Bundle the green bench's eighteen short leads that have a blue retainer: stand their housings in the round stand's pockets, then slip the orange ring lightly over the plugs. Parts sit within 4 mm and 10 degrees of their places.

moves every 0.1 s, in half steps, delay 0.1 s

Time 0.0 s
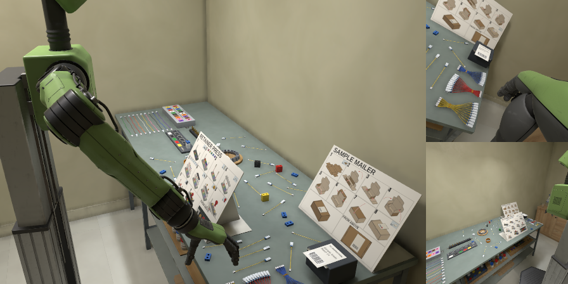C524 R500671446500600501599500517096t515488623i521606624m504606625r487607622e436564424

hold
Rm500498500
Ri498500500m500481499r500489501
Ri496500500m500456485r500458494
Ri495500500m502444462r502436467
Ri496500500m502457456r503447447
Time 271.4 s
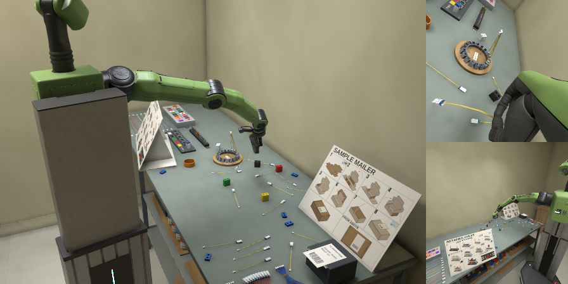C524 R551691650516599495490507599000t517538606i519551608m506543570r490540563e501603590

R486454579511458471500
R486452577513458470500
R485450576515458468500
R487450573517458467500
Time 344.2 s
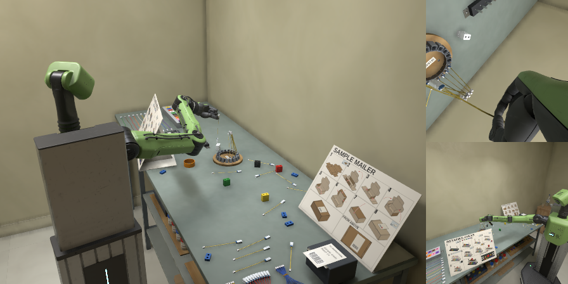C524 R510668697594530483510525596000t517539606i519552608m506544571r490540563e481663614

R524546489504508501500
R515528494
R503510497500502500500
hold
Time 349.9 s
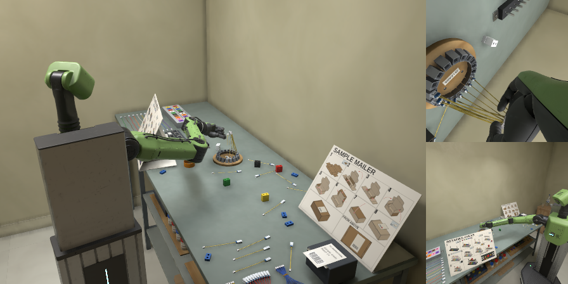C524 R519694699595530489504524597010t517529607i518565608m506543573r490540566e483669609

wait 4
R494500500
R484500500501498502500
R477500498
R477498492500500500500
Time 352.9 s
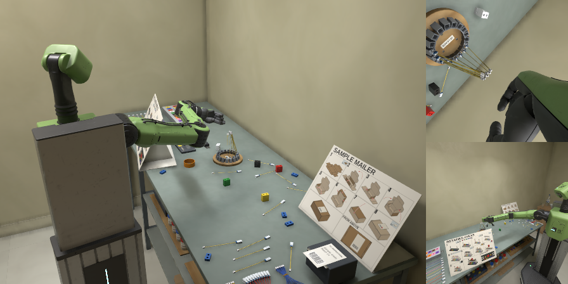C524 R516669686593521469524529593011t517529606i517565608m506543574r490540566e485650609

R499456498e500456500
R499456498e500456500
R499454498e500456500
R500458500e500456500
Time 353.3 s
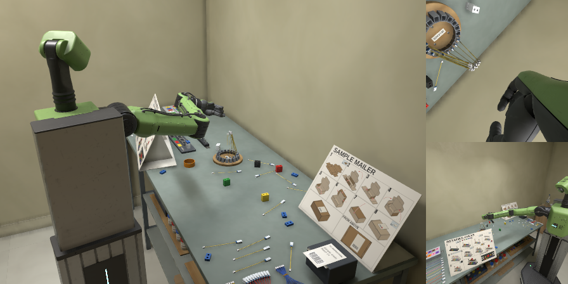C524 R516659686593521469524529593011t517529606i517565608m506543574r490540566e485641609

R500470500e499462498
R499486498
hold
hold
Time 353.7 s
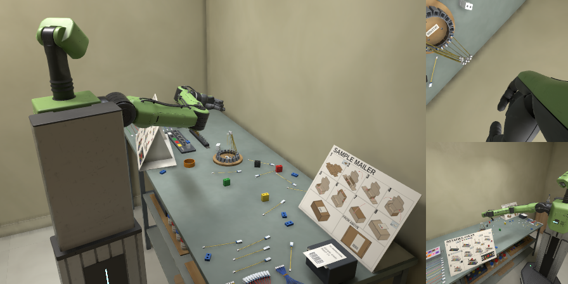C524 R516653686593521469524529593011t517529606i517565608m506543574r490540566e485633608

hold
hold
hold
B500500497
B499500489
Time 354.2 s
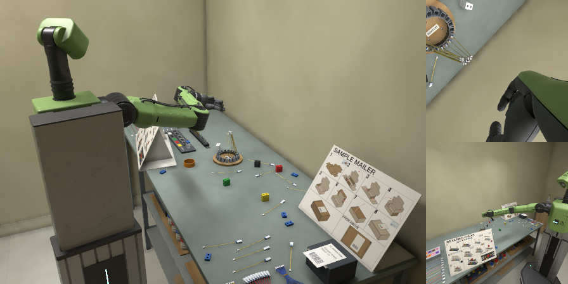C524 R516653686593521469524529593011t517529606i517565608m506543574r490540566e485633609

B497500478
R503498497500500500500 B496500467
B495500458
B494500450
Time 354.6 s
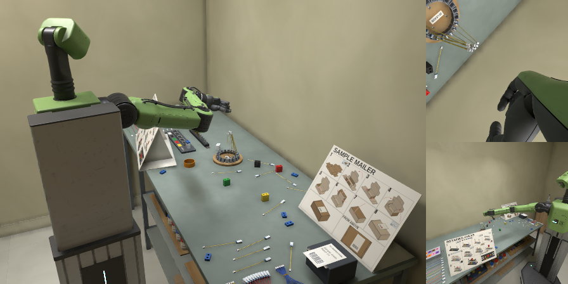C524 R526653678591521464529529591011t517529606i517565608m506543574r490540566e490633602

R500500500500500500500 B493500442
B492500435
R501500497 B492501429
B491501425
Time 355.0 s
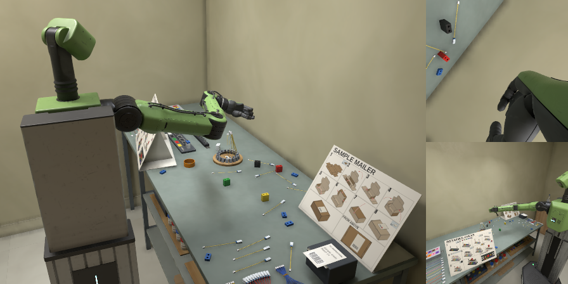C524 R551653651584521449544529585011t517529606i517565608m506543574r490540566e504633583

R501498497 B491501421
B490501419
B490501418
R499498498500500500500 B490501419
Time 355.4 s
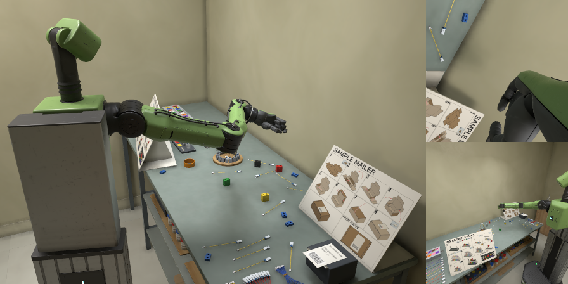C524 R579653608570521431563529572011t517529606i517565608m506543574r490540566e517633552

B491501420
B491501423
B492501428
B492501434
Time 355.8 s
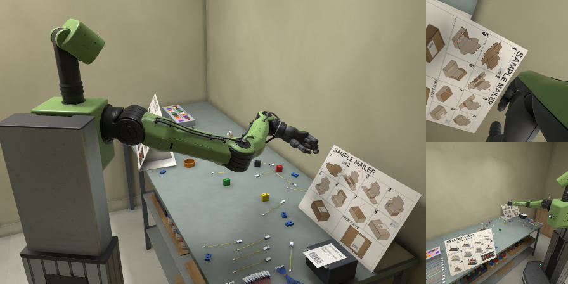C524 R595653564554521418576529557011t517529606i517565608m506543574r490540566e522633519

B493501440
R498500503 B493501448
B495500457
B496500466
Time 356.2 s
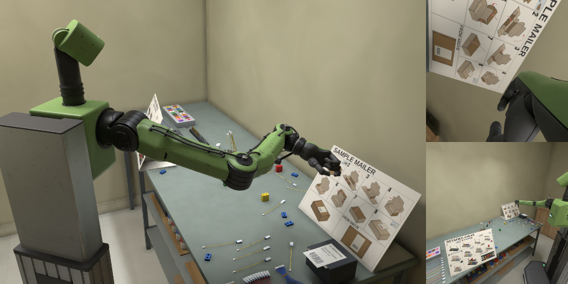C524 R600653517535521409587529540011t517529606i517565608m506543574r490540566e521633493

R498498504 B497500475
R499498504500500500500 B498500485
R499498504
hold
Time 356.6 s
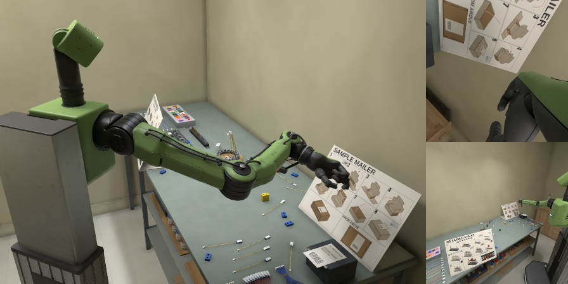C524 R600653500528521406590529534011t517529606i517565608m506543574r490540566e519633482

hold
hold
hold
R486520508509502493500t500498500i500502500
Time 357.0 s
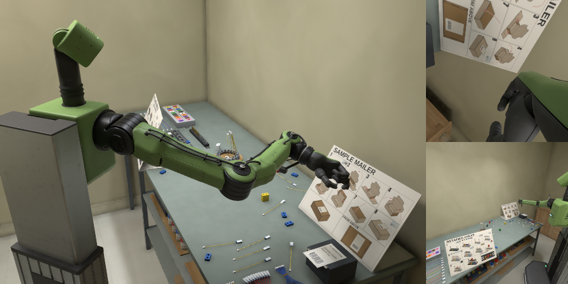C524 R600653501528521406589529534011t517529606i517565608m506543574r490540566e519633482

R472544517520504486500
R458568523528506483500
R447580523534508478500
R437588520540510478500
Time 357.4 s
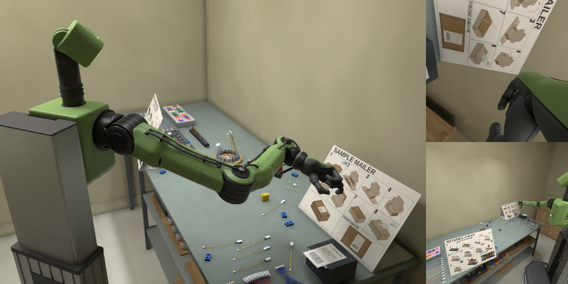C524 R595661504528530409592517534013t517527606i517567608m506543574r490540566e517636480

R433588514542510477500
R428586510544512480500
R424584504545514482500
R420580498546516485500
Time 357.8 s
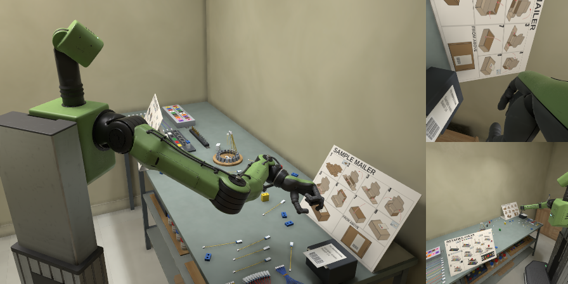C524 R581681507529552419595492529013t517527606i517567608m506543574r490540566e513640473

R415574492546516485500
R413570487545518487500
R410564484547520488500
R408556479547524489500
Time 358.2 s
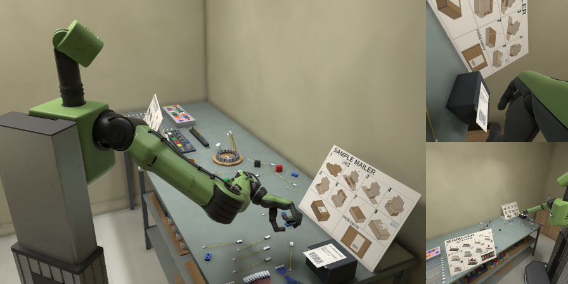C524 R563698506527572437596474512013t517527606i517567608m506543574r490540566e508642466

R407550474546526491500
R407542468544528491500
R407532464544530491500
R407524464541532492500
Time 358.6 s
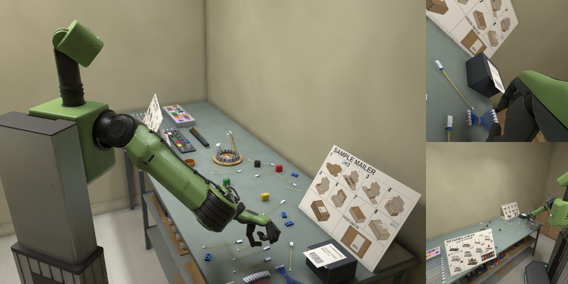C524 R543709501525588459593467485013t517527606i517567608m506543574r490540566e503642457

R412518461539534493500
R427510467532530493500
R446506474525524496500
R471502487513514499500
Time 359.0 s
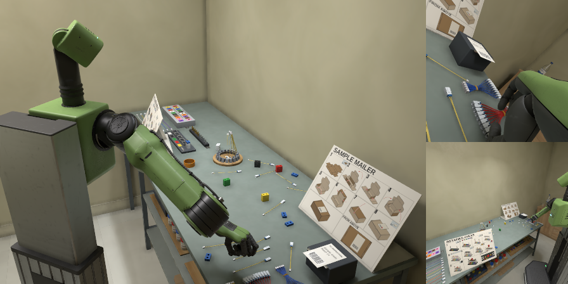C524 R526712494523595478586469459013t517527606i517567608m506543574r490540566e498639450

R491502497
hold
hold
hold
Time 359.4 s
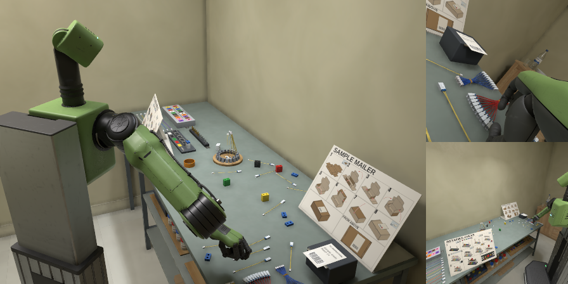C524 R521713492523596484581472449013t517527606i517567608m506543574r490540566e496639448

hold
R504524512509498505500
R511548523516496510500
R510558519517500511500
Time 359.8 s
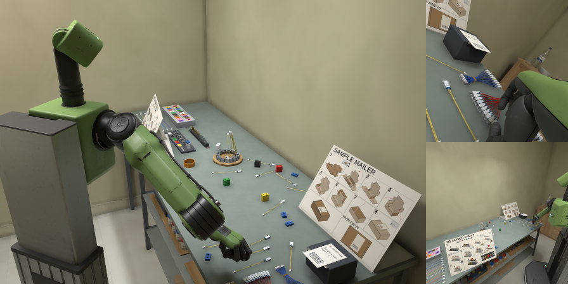C524 R522717494521597488582476449013t517527606i517567608m506543574r490540566e496640448

R505556508514502509500
R501544503508504507500
R498532499504502506500
R497522501503502503500
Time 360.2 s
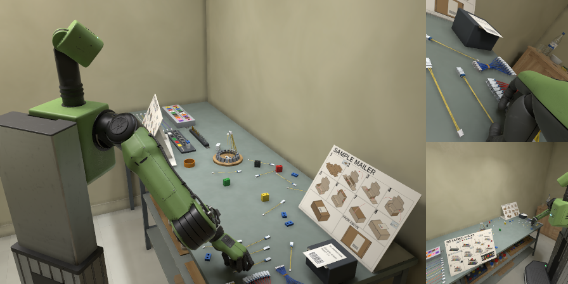C524 R522727496514599496583486446013t517527606i517567608m506543574r490540566e490647447

R500514500503502503500
R500506500
hold
Rt500498502
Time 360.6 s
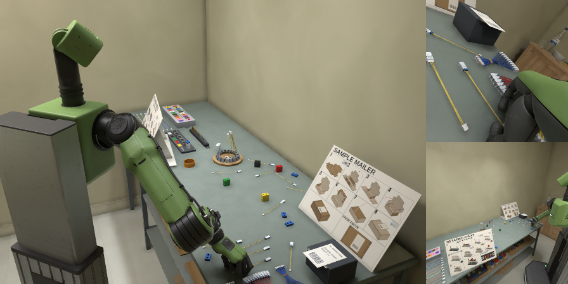C524 R522730496513599498583488445012t517529605i517567608m506543574r490540566e488649447

hold
R503502497t500497503
R505504498
R507506498
R508506496t500494504
hold
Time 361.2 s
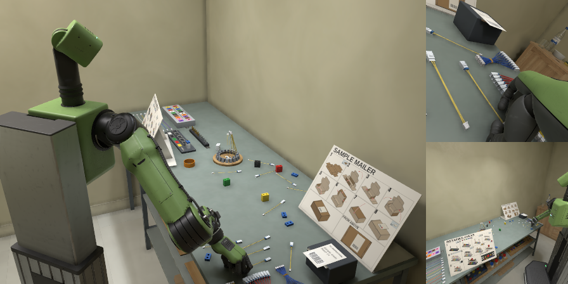C524 R521730497512599498583488445010t517530604i517567608m506543574r490540566e488650447

Rt501491505
Rt500489506
Rt499494505i500496500
R504502501500500500500t499487505i499500500
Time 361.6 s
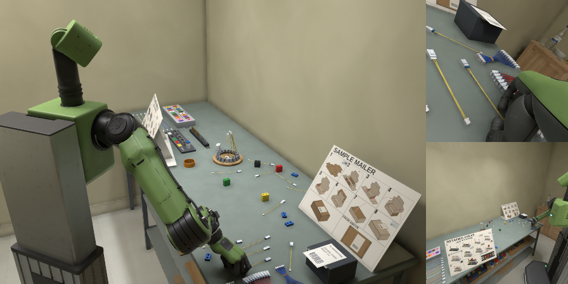C524 R520730497511599499583490445005t519536603i517567608m506543574r490540566e487650447

R506502500t498483505
Rt498479506i500501501
Rt497478506
Rt497477506i500501501
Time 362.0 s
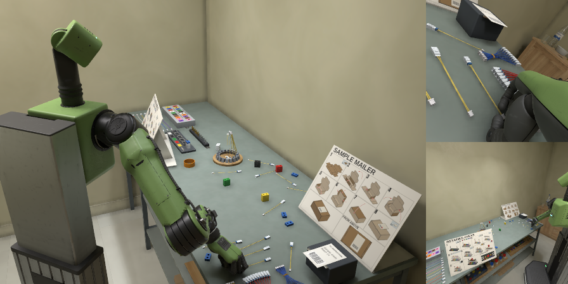C524 R518730498510600501583492444003t519537602i517566607m506543574r490540566e486651447

Rt498488506i500496501
Rt498490504
R506502500500500500500
Rt499493503i501496501
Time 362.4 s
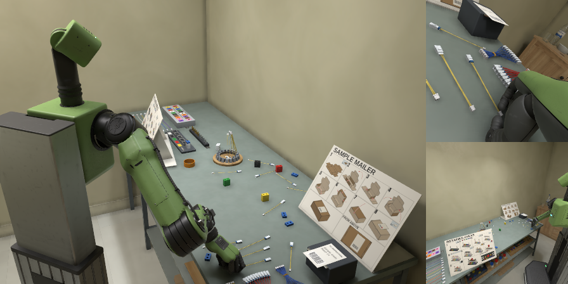C524 R515730500508600502583494445003t519536603i518565607m506543574r490540566e485652447

Rt499496504i500497502
Ri500497502
Rt500501502i500497501
Rt500496502i499505500
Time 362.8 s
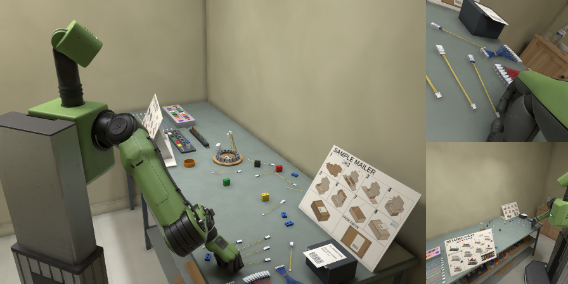C524 R515730500508600503583495445005t517532605i518560607m506543574r490540566e485651446

Rt501495502i499507500
Rt501494503i499508501
Ri499505501
hold
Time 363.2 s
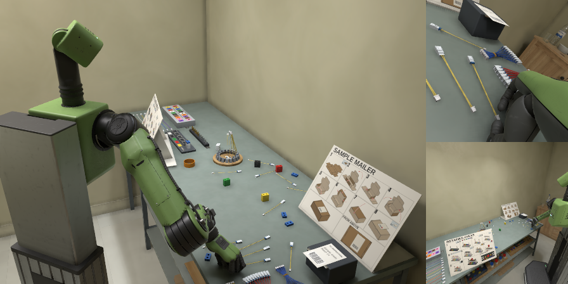C524 R516730500509600503583494445009t517531604i518565607m506543574r490540566e485651446

R507504498i500501500
Rt500499502i500498500m500500499r500500499
Rm500500498r500500498
R507494498498500499500m500500497r500500497
R507468498494496493500t501499502
R504442500491492490500t501498501m500500502r500500502
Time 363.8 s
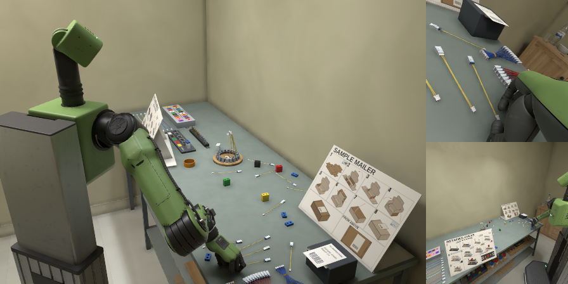C524 R516730500509600502583494445009t517531605i517566607m506543572r490540565e485651446

R499428502492492488500m500500503
R497436501492496488500t500499500m500500502
R500464500m500500501
hold
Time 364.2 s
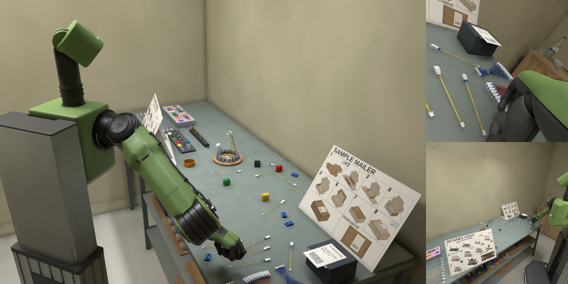C524 R517717500517599497585484449011t518529606i517565608m506543574r490540566e493643447

R503500499500500500500
R500500500
R500498500
R500488500e498488499
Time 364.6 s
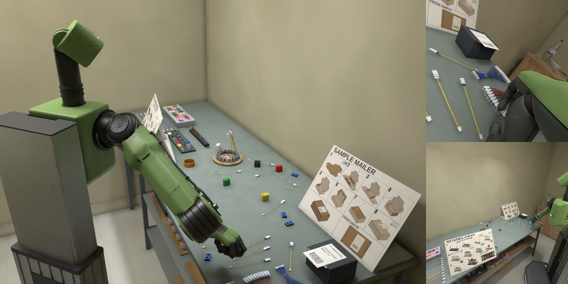C524 R517715499518598496585483450010t518529606i517565608m506543574r490540566e494642448

R500472500e498472499
R500456500e502458501
R500446500e504450501
R500442500e506448502
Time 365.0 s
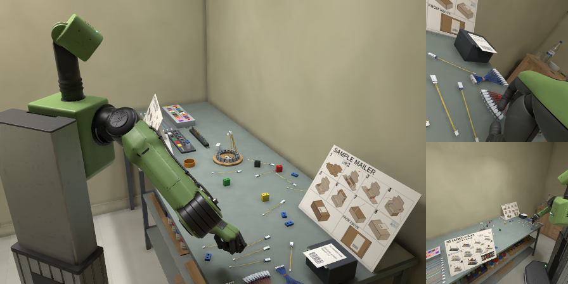C524 R517711500517598496585483449010t518529606i517565608m506543574r490540566e494637448

R500448500e504450501
R503456499e500454500
R503466499e494462498
R500482500
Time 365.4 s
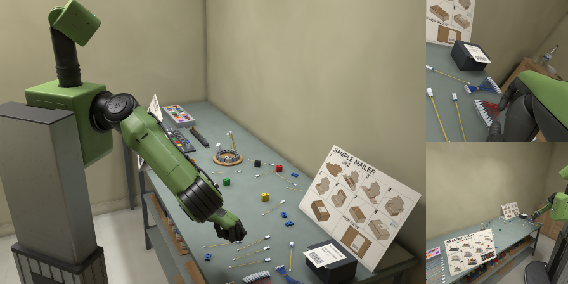C524 R517699500518598496585482450010t518529606i517565608m506543574r490540566e495626448

hold
hold
hold
hold
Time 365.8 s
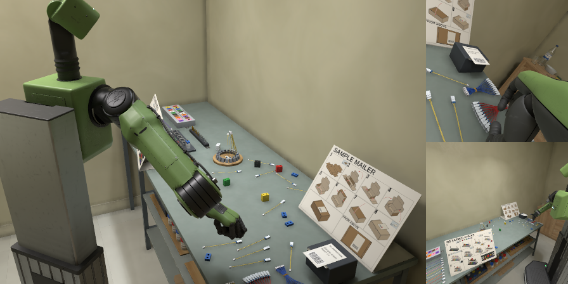C524 R517697500517598496585483449010t518529606i517565608m506543574r490540566e494623448

R510510495503510497500
R521524491508520495500
R528538489514530492500
R528544487514534490500
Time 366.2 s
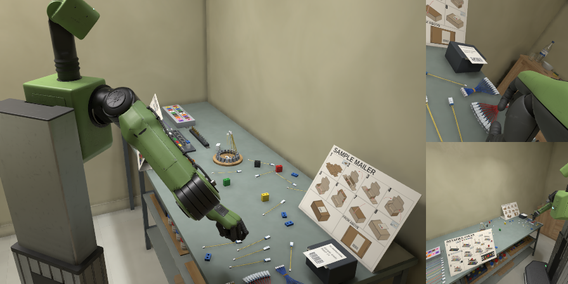C524 R518698499519598497582482445011t518529606i517565608m506543574r490540566e492626448

R524542487514532492500
R519534490511524493500
R511518493506514496500
hold
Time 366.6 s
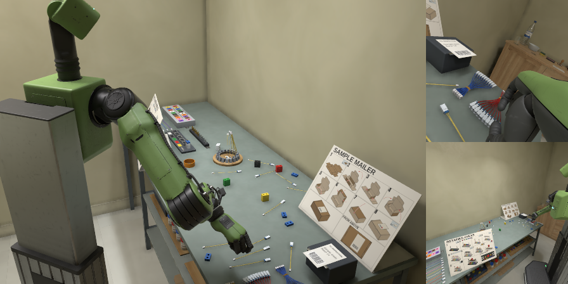C524 R524708496525597502565485425011t518529606i517565608m506543574r490540566e487633449

hold
hold
R488520508509506503500
R479542516519512505500
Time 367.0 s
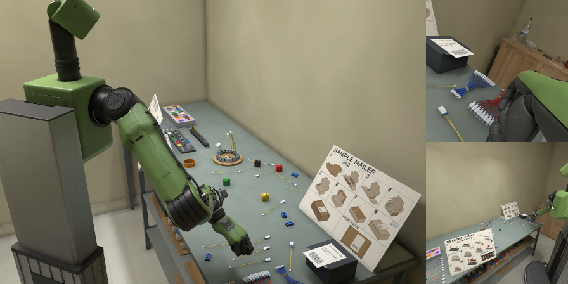C524 R525709496525597502563486423011t518529606i517565608m506543574r490540566e487634449

R478558520525516507500
R479564518523516506500
R485560512516514508500
R494552504508508507500
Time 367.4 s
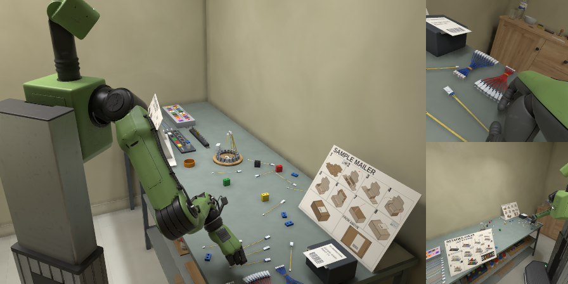C524 R520721500522596516554502416011t518529606i517565608m506543574r490540566e479642450

R499538502505506504500
R497526501503504503500
R497516501501502503500
R498512499
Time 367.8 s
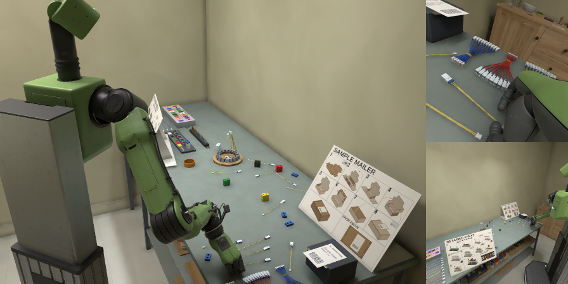C524 R520729501519596518550506414011t518529606i517565608m506543574r490540566e475647453

R500506500
R500504500
R500504500500502500500i500500501
hold
Ri500500502
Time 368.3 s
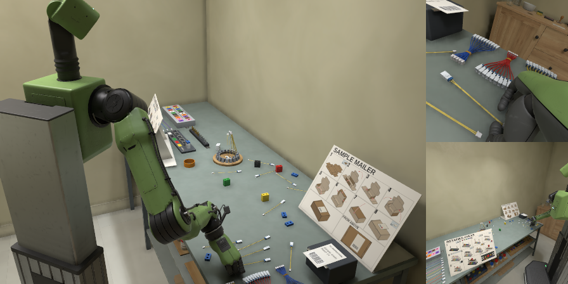C524 R520730501519597518550506413010t518529606i518565607m506543574r490540566e474648454

Rt500504500i500497502
R502500501t500505500i500496501
Ri500496501
R501500503t500503500i500495500
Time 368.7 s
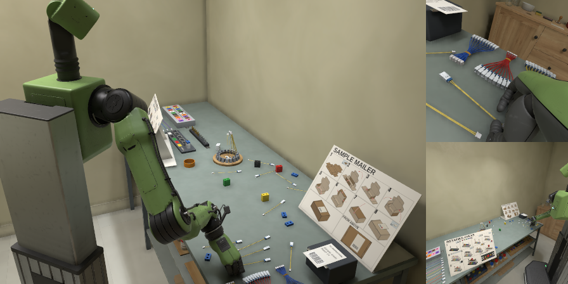C524 R520730500519597517549506413005t518532606i518562608m506543574r490540566e474648454

Ri500495500
R500500500500498500500t500502500
R500500500t500502500i501495500
Rt500503500i501496500
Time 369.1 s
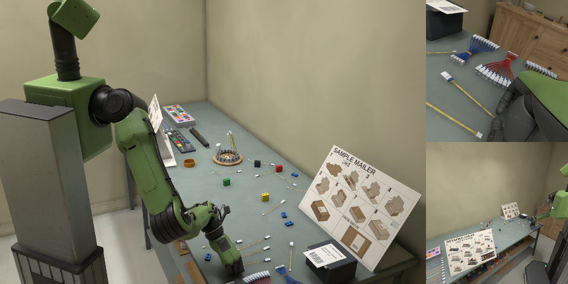C524 R520730501519597518550506414000t518535606i518557608m506543574r490540566e474648454

Ri501495500
Rt500503500i500496500
Rt500503500
R500500500t500504500
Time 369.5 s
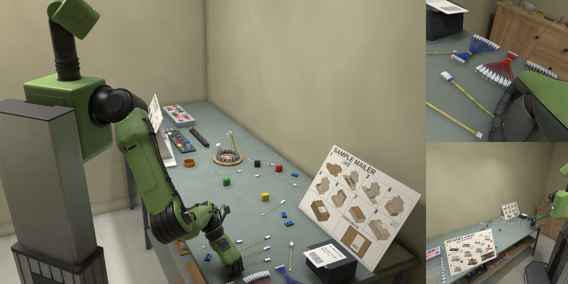C524 R520730501519597518550506414000t518538607i519552608m506543574r490540566e475648454

Rt500500499
Rt500501499i500498499m500500499r500500499
Rm500500498r500500498
Rr500500497
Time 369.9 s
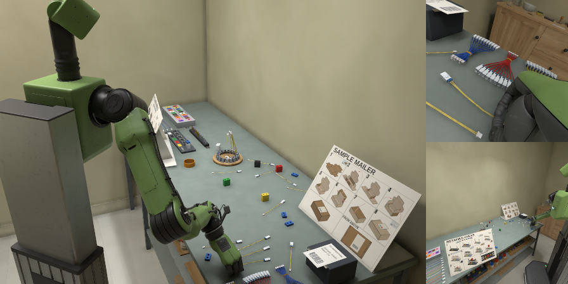C524 R520730501519597518550506414000t517539606i519551608m506543573r490540566e475648454

Rm500500498
hold
R500492500
R500484500499498497500m500500499
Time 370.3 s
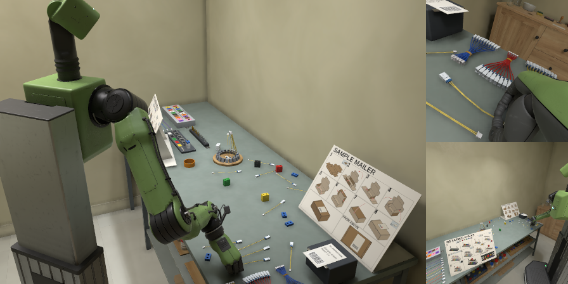C524 R520730501519597518550506414000t517539606i519551608m506543571r490540563e475648454

R500480500
R500478500499496497500
R500466500497494497500r500501499
R500452500496492494500
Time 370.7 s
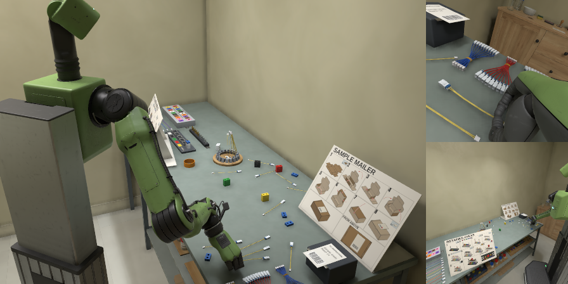C524 R520725501521596517552504415000t517539606i519551608m507543570r490540563e476646452

R500436500494492493500
R504424501491490490500
R517420506480484491500
R537424509471478492500
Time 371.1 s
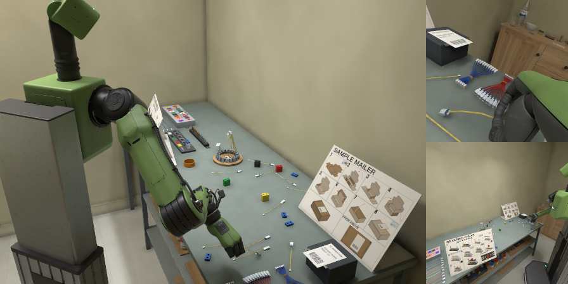C524 R521711501525596513558496419000t517539606i519551608m507543570r490541562e482638449

R562444510461474496500
R581464504455474501500
R591472497451476505500
R592472487450478507500
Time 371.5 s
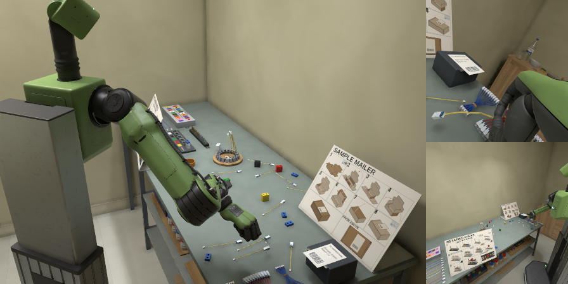C524 R532701501527596493570476433000t517539606i519551608m507543570r490541562e492634454

R591466478450480507500
R592462470450482509500
R593460462449482511500
R594456454448484513500
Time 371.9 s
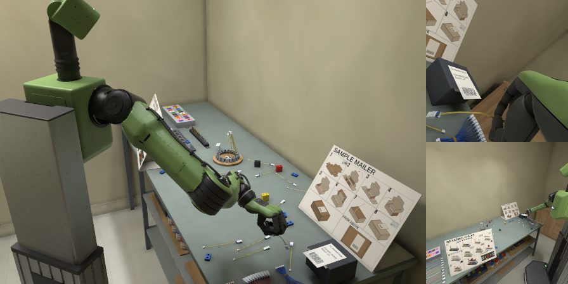C524 R554693495524588458582459460000t517539606i519551608m507543570r490541562e501630460

R591452448448484513500
R589448443450486514500
R589446439450486516500
R587446438451484518500
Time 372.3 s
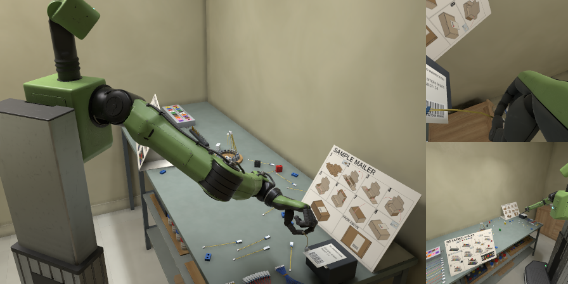C524 R574682483522569431589458486000t517539606i519551608m507543570r490541562e508622464

R580448440452484521500
R575450442454484521500
R567458446455482524500
R558466453459482525500
